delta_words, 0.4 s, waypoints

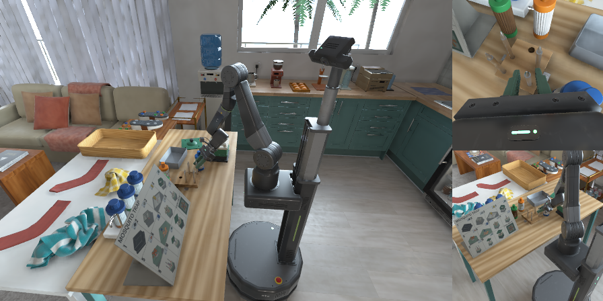R -174 780 1037, -66 69 -31, -43 0 90, 28. Base. Camera 876, 0 55 84, 100 0 0

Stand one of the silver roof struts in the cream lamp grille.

R up 1 tipaway 0 close 3 B500500500
